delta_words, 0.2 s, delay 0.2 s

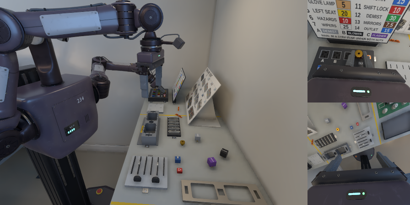R -8 181 498, 0 100 0, -37 0 -93, 110. L 75 462 1198, 73 69 -6, -9 1 -100, 23. Base. Camera 536, -1 43 90, 100 2 0

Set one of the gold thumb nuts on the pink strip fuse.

R right 0 L down 9 away 1 tipaway 0 close 23 B500500500
